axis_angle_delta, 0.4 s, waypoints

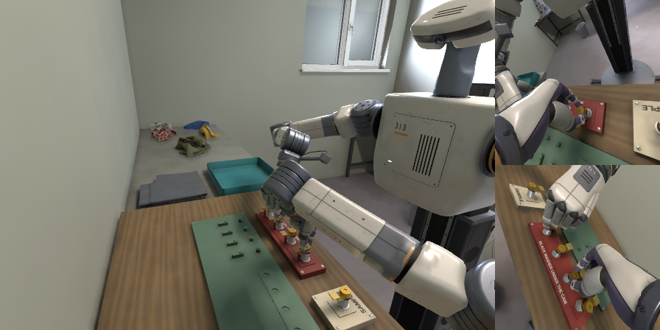R 430 -133 62, 1 0 -100, 80 60 1, 6, tips 15 32 124, 15 61 125, 7 44 63, -10 41 57, -21 40 51. L 430 8 63, 0 0 -100, 80 60 0, 6, tips 15 -31 124, 16 -61 125, 7 -44 64, -10 -41 57, -22 -41 52. Base. Camera 740 439 457, -32 -88 -35, -94 34 0

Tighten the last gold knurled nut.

right position: -0.1 0.1 -0.1; rotation: -0.06 0.02 1.00 10.2; gripper: 0.9; thumb: 0.0 -0.3 0.0; index: 0.0 0.3 0.0; middle: 0.0 0.0 0.1; ring: 0.0 0.0 0.0; little: 0.0 -0.1 0.1
left rotation: 0.00 -0.01 1.00 10.1; gripper: 0.9; thumb: 0.0 0.3 0.0; index: 0.0 -0.3 0.0; middle: 0.0 0.1 0.1; ring: 0.0 0.0 0.0; little: 0.0 0.0 0.0
base: 0.0 0.0 0.0
